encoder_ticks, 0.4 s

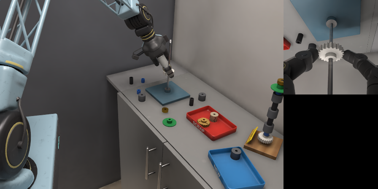R joints -74 46 -27 91 -10 29 -26, 615 603 929, 49 1 -87, -1 100 1, 44, tips 0 -35 175, 30 101 174, 0 33 178, -30 100 173. Torso joints 480. Camera 276 -498 1514, 17 83 -53, 98 -20 1
1211,2569,1736,3085,1939,2382,1753,44,0,-35,175,30,101,174,0,33,178,-30,100,173,480

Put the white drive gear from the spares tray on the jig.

1208,2634,1736,3093,1937,2315,1787,29,0,-30,175,30,100,174,0,26,176,-30,100,173,480
